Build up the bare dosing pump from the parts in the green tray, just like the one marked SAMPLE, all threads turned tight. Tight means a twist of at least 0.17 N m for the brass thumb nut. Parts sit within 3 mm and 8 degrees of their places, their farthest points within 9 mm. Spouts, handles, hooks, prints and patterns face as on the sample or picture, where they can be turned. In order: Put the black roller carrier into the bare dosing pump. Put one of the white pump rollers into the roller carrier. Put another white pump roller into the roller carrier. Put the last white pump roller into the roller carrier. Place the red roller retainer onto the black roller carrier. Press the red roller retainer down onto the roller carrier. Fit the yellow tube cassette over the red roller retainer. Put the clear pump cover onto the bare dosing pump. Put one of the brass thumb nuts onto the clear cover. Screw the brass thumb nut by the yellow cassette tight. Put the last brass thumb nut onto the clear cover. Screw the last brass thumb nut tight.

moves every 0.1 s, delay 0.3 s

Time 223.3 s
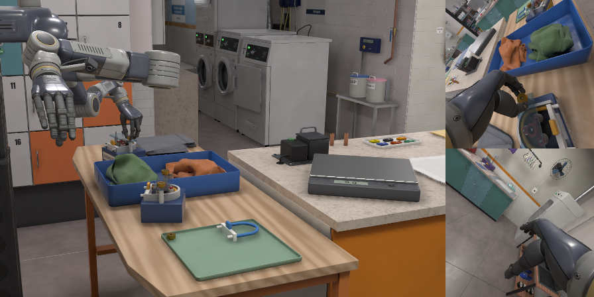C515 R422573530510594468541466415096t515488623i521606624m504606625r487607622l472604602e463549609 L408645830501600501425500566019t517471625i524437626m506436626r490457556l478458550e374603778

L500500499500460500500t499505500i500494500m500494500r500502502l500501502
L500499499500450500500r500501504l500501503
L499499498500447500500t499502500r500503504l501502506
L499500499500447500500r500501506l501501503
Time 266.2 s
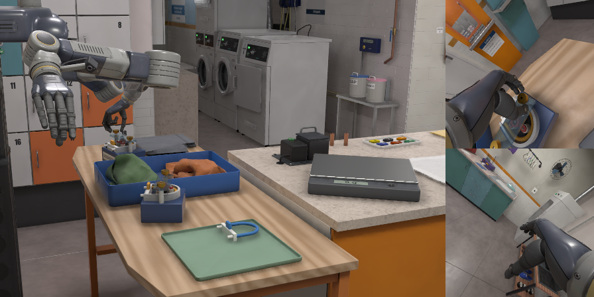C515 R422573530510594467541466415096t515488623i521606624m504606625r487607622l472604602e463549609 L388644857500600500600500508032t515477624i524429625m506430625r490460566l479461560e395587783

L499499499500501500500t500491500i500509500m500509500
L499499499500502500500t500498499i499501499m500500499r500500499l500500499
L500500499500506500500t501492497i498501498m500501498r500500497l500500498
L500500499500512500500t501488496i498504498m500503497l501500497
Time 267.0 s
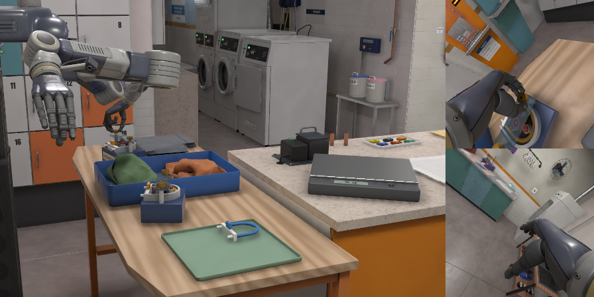C515 R422573530510594467541466415096t515488623i521606624m504606625r487607622l472604602e463549609 L389644857500600500600500497020t516470624i524435625m506435625r490460564l479461558e396590780

L500499500500553500500r500500497l500500498
L500499500500554500500
L500499500501553500500r500499498l500499498
L500499499501551500500
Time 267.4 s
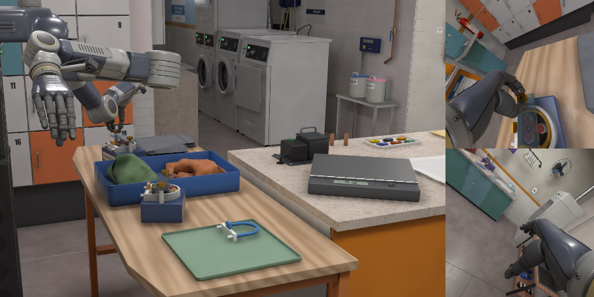C515 R422573530510594467541466415096t515488623i521606624m504606625r487607622l472604602e463549609 L388644857500600499577499436019t515470624i524436625m506436625r490460561l479460555e391607764

L500499499500551500500
L500500499500551499500t501488497i499506499r500499498l500499499
L501500499500552499500
L501499499500553500500
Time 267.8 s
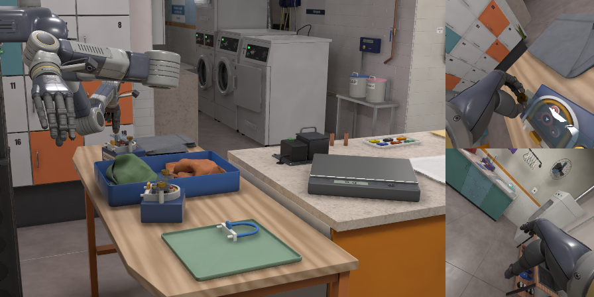C515 R422573530510594467541466415096t515488623i521606624m504606625r487607622l472604602e463549609 L388644857499600500509500400019t515470624i524436625m506436625r490459558l479460552e381614757

L501500499500554499500r499498499l500499499
L501500499500554499500
L501499499500553499500
L501499499500551500500
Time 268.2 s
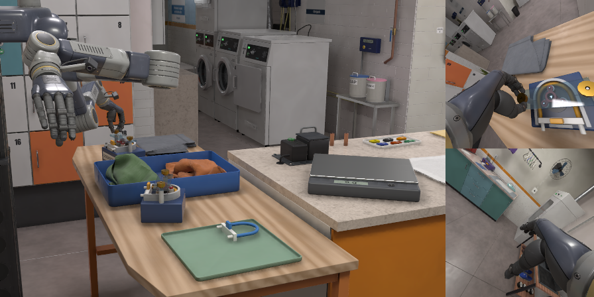C515 R422573530510594468541466415096t515488623i521606624m504606625r487607622l472604602e463549609 L388644857499600500437499423019t514470624i524436626m506436625r490459556l478459551e375612765

L500499499500546500500
L500499499500540499500
L501499498500530499500
L500499498500515500500
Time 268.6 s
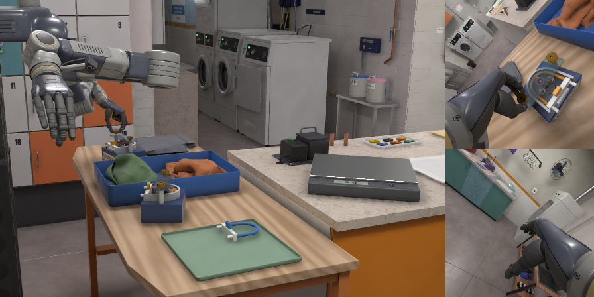C515 R422573530510594467541466415096t515488623i521606624m504606625r487607622l472604602e463549609 L388644857499600500400499491019t514471624i523437625m506437625r490457556l478458551e368600783

hold
hold
L501499498501499500500t501488497i500504499m500503499
L501500498501497500500t501495499i500502500m500501500
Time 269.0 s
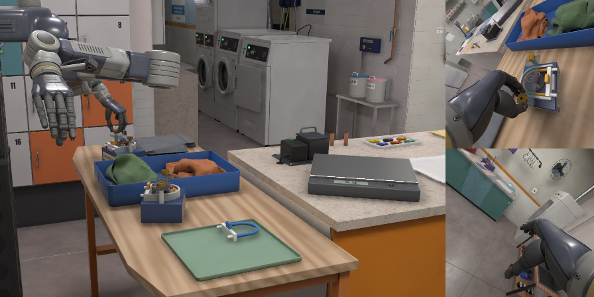C515 R422573530510594467541466415096t515488623i521606624m504606625r487607622l472604602e463549609 L388644857500600500406500533019t515471624i523437626m506437625r490457556l478458551e364585795

L501500499500492500500t500501500i500499500m500499500
L501500499500486500500t500502500i499498500m500498500
L500500499500474500500t500503500i499497500m500497500
L500500498500462500500t500503500i500496500m500496500
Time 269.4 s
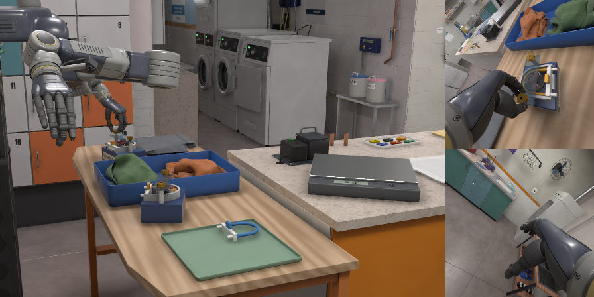C515 R422573530510594467541466415096t515488623i521606624m504606625r487607622l472604602e463549609 L388644857500600500405500533020t515471625i524437626m506437625r490457556l478458551e365586794

L499499498500454500500t501503500i500494500m500495500r500501504l500502503
L499499499500450500500i500496500l500501503e519534458
L499499500500448500500t501501500r500502507l501502506
L499499500500447500500l501500503
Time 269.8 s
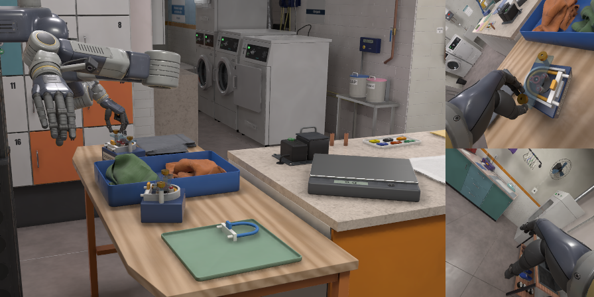C515 R422573530510594467541466415096t515488623i521606624m504606625r487607622l472604602e463549609 L389645857500600500400500495027t514476625i523434626m506433625r490457556l478458551e368599784

L499499500500448500500r500499503l500500503
L499499500500449500500r500500502l500500502
L500499501500449500500t500499500r500500502
L500499501501449500500r500501502
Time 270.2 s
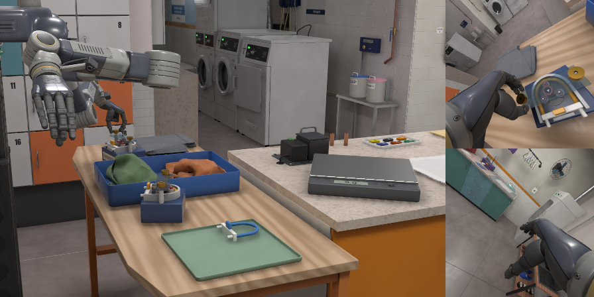C515 R422573530510594467541466415096t515488623i521606624m504606625r487607622l472604602e463549609 L389645857500600499432499427033t515477625i523430626m506430625r490459563l478460556e375611766

L500499500500449501500l501500501
L500500501500448501500r500501501
L499500501500447500500l500501501
L499500500500447500500l500501501
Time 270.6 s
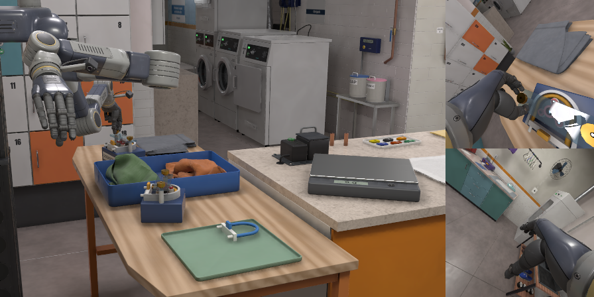C515 R422573530510594467541466415096t515488623i521606624m504606625r487607622l472604602e463549609 L389644857500600500502500400032t515477625i523430626m506430625r490459565l478460558e380615757

L499499500499447500500
L499499500499446500500
L499499500499450501500
L499498500500459501500
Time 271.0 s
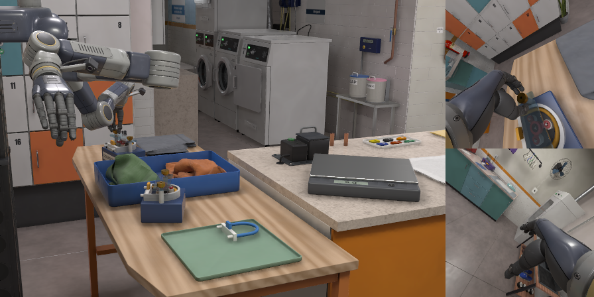C515 R422573530510594468541466415096t515488623i521606624m504606625r487607622l472604602e463549609 L388645857501600500564500424032t515477625i523430626m506430625r490460566l478461559e391608762

L498498500500471500500
L498499499500486500500
hold
hold
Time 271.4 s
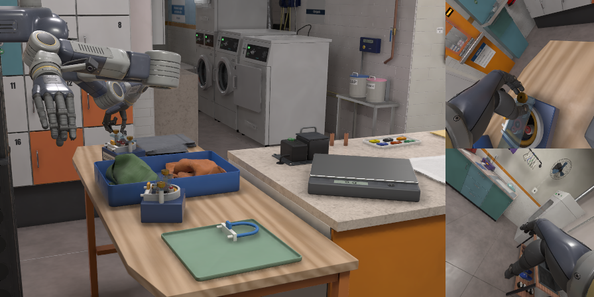C515 R422573530510594467541466415096t515488623i521606624m504606625r487607622l472604602e463549609 L389645857500600500600500495032t515477625i523430626m506430625r490460566l478461560e396591779

L500499499
hold
Lt500496500i500505500m500503500
L499500500500501499500t500488500i500513500m500511500
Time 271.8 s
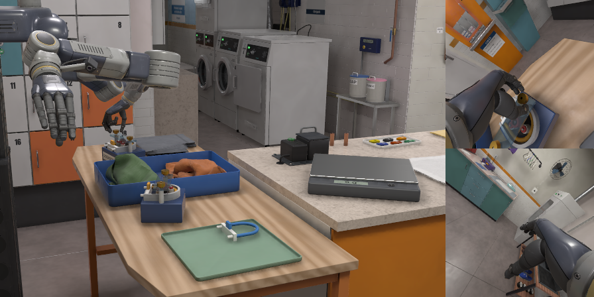C515 R422573530510594467541466415096t515488623i521606624m504606625r487607622l472604602e463549609 L388644857499600500600501508032t515477625i523430626m506430625r490460566l478461560e395586783

Li501509500m500512500
L499499499500501500500t500500499i500507499m500505500
L499499499500502500500t500494498m500501498
L500500499500505500500t500488496i499506497m499503497r500499498l501500498
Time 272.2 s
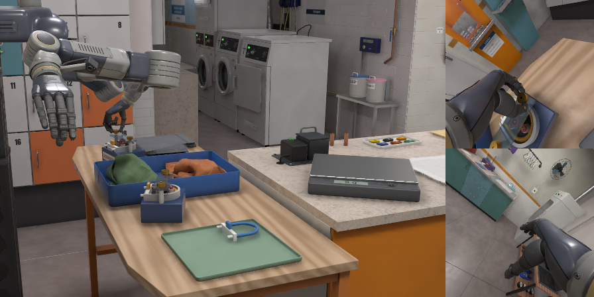C515 R422573530510594467541466415096t515488623i521606624m504606625r487607622l472604602e463549609 L388644857500600500600500507021t515472625i524436626m507436626r490460566l478461560e395586783

L500499499500511500500t501483495i499507497m499505497r500500497
L500499499500524500500t501485496r500500497l501500497
L499499499500538500500i498508498r500500497
L499499499500547500500m500506498r500500497l501500497
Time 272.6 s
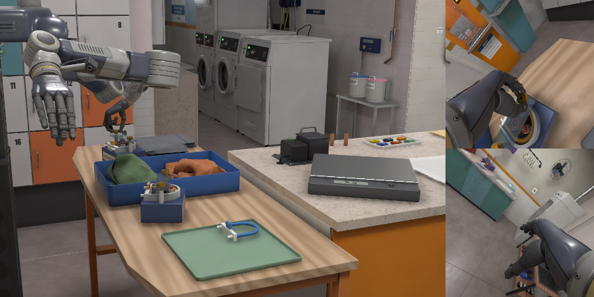C515 R422573530510594467541466415096t515488623i521606624m504606625r487607622l472604602e463549609 L388644857500600500600500503020t515472625i524438626m506436625r490460566l479461559e396588782

L499499499500551500500r500500497
L500499499500553500500
L500499499500553499500i499509497r500499497l500500498
L500499500500553499500
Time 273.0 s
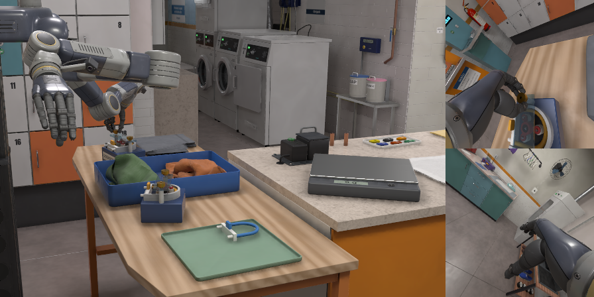C515 R422573530510594467541466415096t515488623i521606624m504606625r487607622l472604602e463549609 L389645857500600499584500445019t515470624i524437626m506436625r490460561l479461555e394602768

L500499500501552499500
L500499499501551500500r500499498l500499499
L500499499500551500500
L500499500500552499500
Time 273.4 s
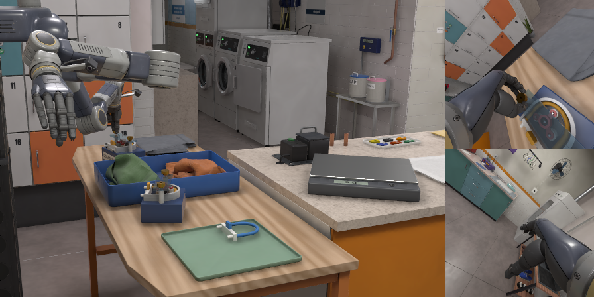C515 R422573530510594467541466415096t515488623i521606624m504606625r487607622l472604602e463549609 L389645857500600499520499402018t515470624i524438626m506436625r490459558l479461553e385613757

L500499500500553499500t502486496r499499499l500499499
L500499499500553499500
L500499499500553499500
L501499500501553499500
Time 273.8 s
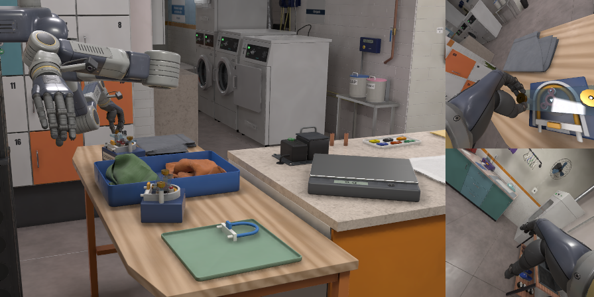C515 R422573530510594468541466415096t515488623i521606624m504606625r487607622l472604602e463549609 L389645857499600499446499416018t515471625i524439625m506436625r490459557l479460552e377613761

L501499499501551499500
L500499499500547500500
L501499500500541500500
L501499499500531500500
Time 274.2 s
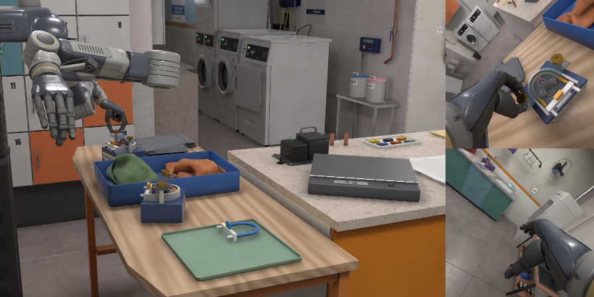C515 R422573530510594468541466415096t515488623i521606624m504606625r487607622l472604602e463549609 L389645857500600500402500479018t515472625i524439625m506437625r490458556l478459551e371604778

L500499499500516500500
hold
hold
Lt501486497i498506499m500504499r500499499l500499500
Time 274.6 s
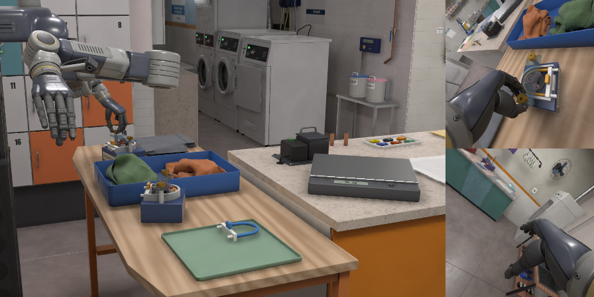C515 R422573530510594467541466415096t515488623i521606624m504606625r487607622l472604602e463549609 L388645857500600500405500532018t516472625i524439625m506437625r490458556l478459551e365587794

L501499499501497500500t500494498i499502499m500502499
L501499499500492500500t500501500i500500499m500499500r500501500l500501500
L501499499500486500500t500502500i501499500m500498500r500501500l500501500
L500499500500474500500t500502500i500497500m500497500
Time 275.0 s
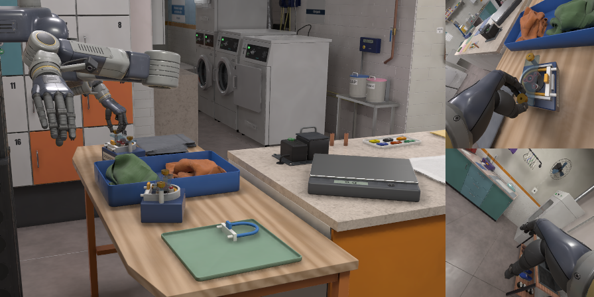C515 R422573530510594467541466415096t515488623i521606624m504606625r487607622l472604602e463549609 L388645857499600500406500534019t516472625i524439625m506437625r490458556l478459551e365585795

L499499499500462500500t500503500i500496500m500496500
L499500498501455500500t500504500i500492500m500495500r500500503l501501502
L499500498501450500500t500503499i500494500r500501503l501501505e519535457
L499499499500448500500t500500499r500501507l501501505
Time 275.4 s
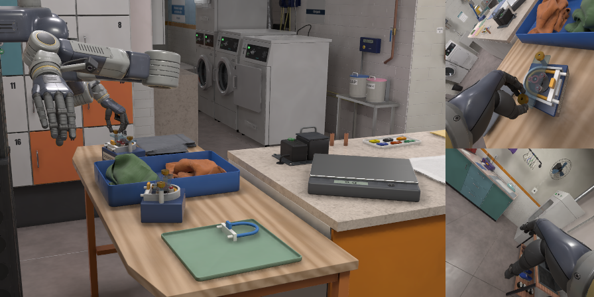C515 R422573530510594467541466415096t515488623i521606624m504606625r487607622l472604602e463549609 L389644857499600500400499503024t515475625i524437625m506435625r490458556l478459551e367594789

L499499500500447500500t500499500m500499500
L499499501500448500500r500500504
L499499501500449500500r500500502l500500502
L499499500500449500500r500500502
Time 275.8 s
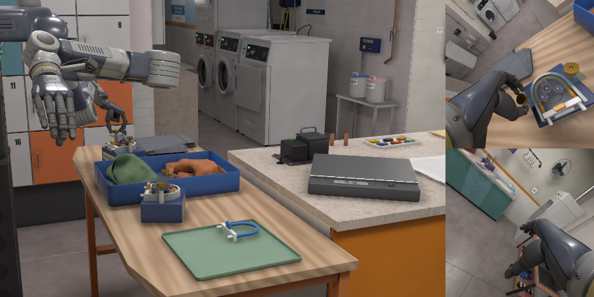C515 R422573530510594467541466415096t515488623i521606624m504606625r487607622l472604602e463549609 L389645857499600499425499434032t515478624i524430625m506430625r490460562l478461556e374609771

L500499500501449500500r500500502
L500499500500449500500l501500501
L500500501500448500500l501500501
L500500501500447501500
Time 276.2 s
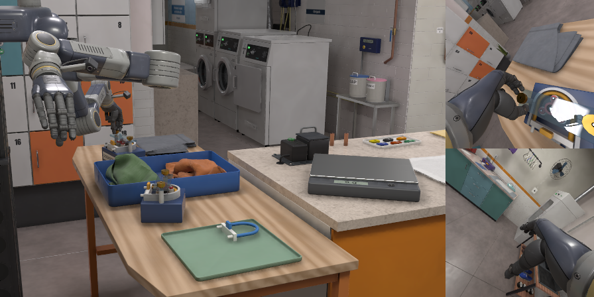C515 R422573530510594467541466415096t515488623i521606624m504606625r487607622l472604602e463549609 L388644857500600499492499400032t515477625i524430625m506430625r490460565l478461558e379614758

L499500500499447501500
L499499500499446500500
L499499500499446500500
L499498500500451501500
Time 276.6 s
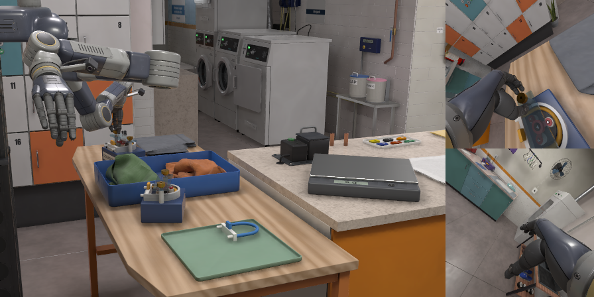C515 R422573530510594468541466415096t515488623i521606624m504606625r487607622l472604602e463549609 L389645857501600500556500417032t515477625i524430625m506430625r490460566l479461559e388610759

L498498500500459501500
L498499500500471500500
L499498499500486499500
hold
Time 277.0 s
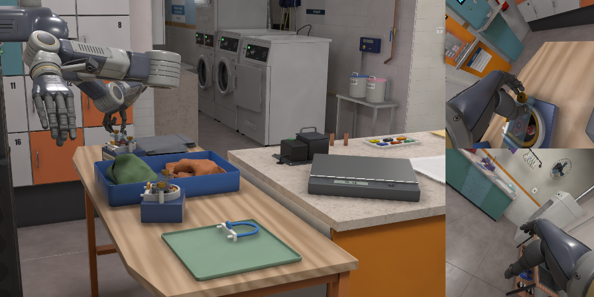C515 R422573530510594467541466415096t515488623i521606624m504606625r487607622l472604602e463549609 L389645857500600500599500488032t515477625i524430625m506430625r490460566l479461559e397595775

L499499499
hold
hold
Lt500492500i499507500m500507500
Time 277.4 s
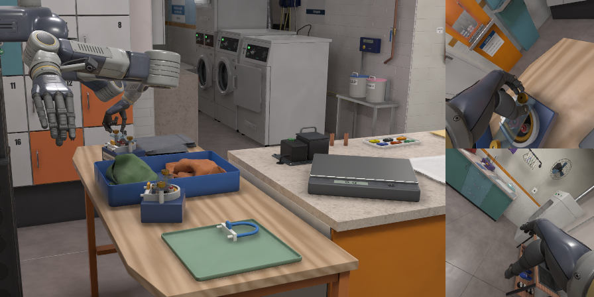C515 R422573530510594467541466415096t515488623i521606624m504606625r487607622l472604602e463549609 L388644857500600500600500508032t515477625i524430625m506430625r490460566l479461559e396586783

L499500499500501500500t500487500i499511500m500511500
Lt500493499i500506500m500506500
L499499499500502500500t500495498i500501499m500500499r500500499
L500500499500506500500t501490496i499503498m500502497r500500497l500500498
L500500499500512500500t501487496i499505498m500504498
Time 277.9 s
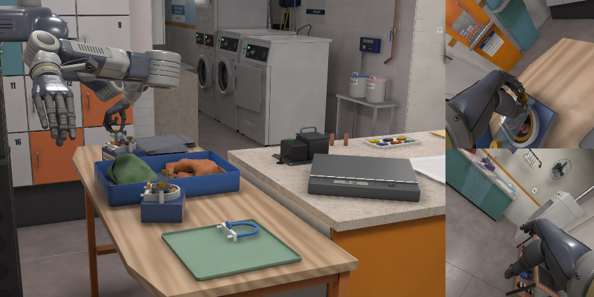C515 R422573530510594467541466415096t515488623i521606624m504606625r487607622l472604602e463549609 L388644857500600500600500507025t515473625i524434625m506434625r490460566l479461559e396586783

L499499500500526500500t501489497r500500497l501500497
L499499500500539500500i499507498r500500497
L499499499501547500500t501489497m500505498l501499498
L499499500500551500500r500500497l500500498
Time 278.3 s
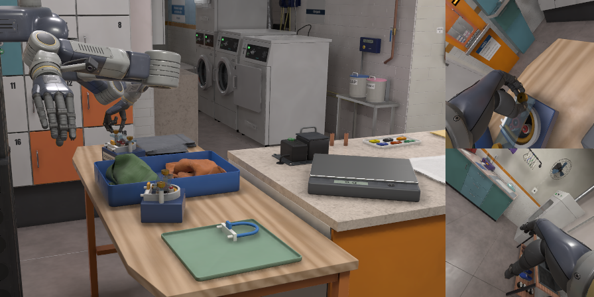C515 R422573530510594467541466415096t515488623i521606624m504606625r487607622l472604602e463549609 L389645857500600500600500497019t516470624i524435625m506435624r490460564l479461558e396590780

L499499500500553500500l500500498
L500499500500554500500
L500499500501553500500r500499497l500499498
L500499500501552500500
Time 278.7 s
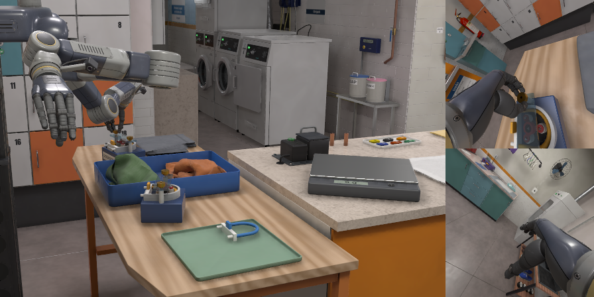C515 R422573530510594468541466415096t515488623i521606624m504606625r487607622l472604602e463549609 L389645857500600499577499436019t516470624i524435625m506436625r490460561l479460555e392606764

L500499500500551500500
L500499500500551500500i499505499r500499499l500499499
L501499500500552499500
L501499499500553499500
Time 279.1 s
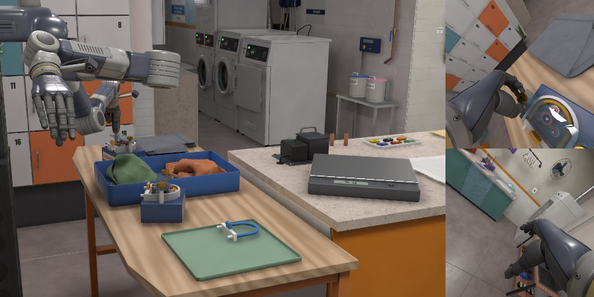C515 R422573530510594468541466415096t515488623i521606624m504606625r487607622l472604602e463549609 L388645857500600500508500400019t515470624i524436625m506436625r490459558l478460552e382614756

L501499499500553499500r499499499
L501499499500554499500
L501499499500553499500
L501499499500551499500
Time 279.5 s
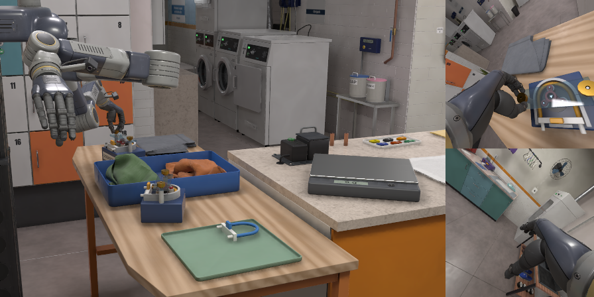C515 R422573530510594468541466415096t515488623i521606624m504606625r487607622l472604602e463549609 L388645857499600500436499423019t515470624i524436625m506436624r490458557l478459551e376612765

L501499499500547500500
L501499499500540500500
L501499498500529499500
L501499498500515500500
